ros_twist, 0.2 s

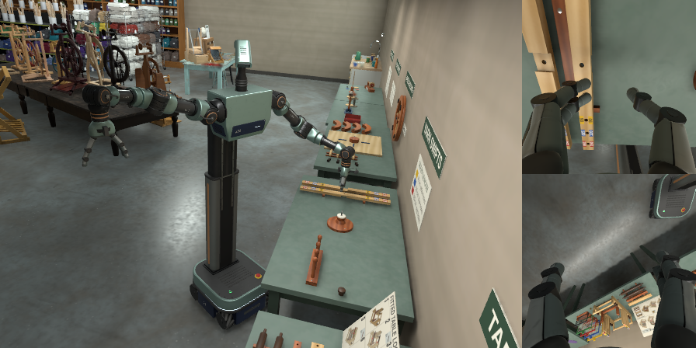R 262 -811 596, 0 0 -100, 0 100 0, 126, tips 0 -75 146, 12 74 147, -12 74 147. L 397 560 105, 0 0 -100, 55 -83 0, 51, tips 0 35 146, 12 -33 147, -12 -33 147. Base. Camera 1572 -1245 1170, -66 62 -43, 66 75 5

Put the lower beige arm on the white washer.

right_twist: {linear: {x: 0.000, y: 0.000, z: 0.000}, angular: {x: 0.00, y: 0.00, z: 0.00}}
right_gripper: {position: 0.126}
right_thumb: {thumb_x: 0.000, thumb_y: 0.000, thumb_z: 0.000}
right_index: {index_x: 0.000, index_y: 0.000, index_z: 0.000}
right_middle: {middle_x: 0.000, middle_y: 0.000, middle_z: 0.000}
left_twist: {linear: {x: -0.142, y: 0.183, z: -0.037}, angular: {x: 0.00, y: 0.00, z: 0.00}}
left_gripper: {position: 0.051}
left_thumb: {thumb_x: 0.000, thumb_y: 0.000, thumb_z: 0.000}
left_index: {index_x: 0.000, index_y: 0.000, index_z: 0.000}
left_middle: {middle_x: 0.000, middle_y: 0.000, middle_z: 0.000}
cmd_vel: {linear: {x: 0.000, y: 0.000}, angular: {z: 0.00}}
